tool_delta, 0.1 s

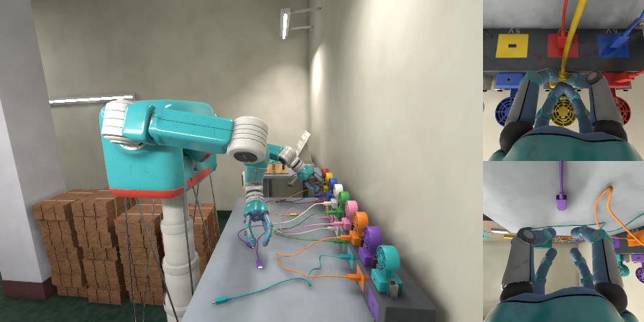R 37 388 691, 4 71 -70, 74 -49 -46, 34, tips 0 -24 123, 24 0 123, 0 24 123, -24 0 123. L 349 357 1098, 70 71 -10, -40 50 77, 1, tips 0 12 120, 14 0 121, 0 -3 116, -5 0 116. Base. Camera 465, -1 19 98, 100 5 0

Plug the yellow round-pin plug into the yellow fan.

R501500500500500500499i501500500m500501500r500500499 L498498502500500500499t500470474i458500456m500530466r533500465 B500500500
